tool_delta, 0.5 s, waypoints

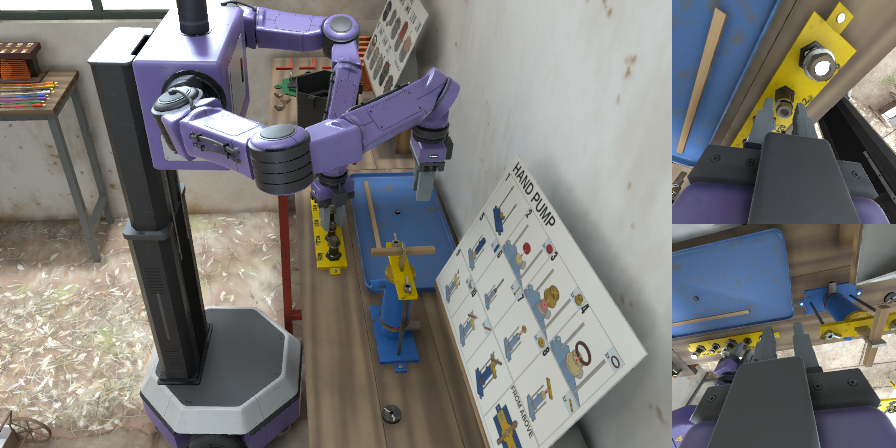R 188 659 956, 0 100 0, 9 0 -100, 26. L 8 870 1114, 0 100 0, -88 0 -47, 28. Base. Camera 931, 1 62 79, 100 -2 0

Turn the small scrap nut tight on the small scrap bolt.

R500500499 L501500499500499349500 B500500500
